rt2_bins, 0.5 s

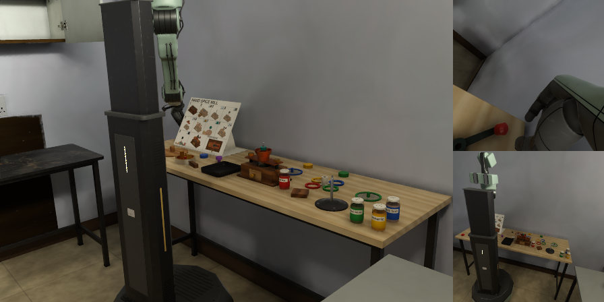R 602 499 900, 32 -16 -93, 45 89 0, 16, tips 19 32 149, 20 81 150, 8 52 89, -13 48 80. Base. Camera -1143 -1371 1391, 73 63 -25, 65 -76 -3

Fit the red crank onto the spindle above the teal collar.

0 117 131 92 127 127 126 218 128 128 128 128 128 128 128 128 128 128 128 128 128 128 128
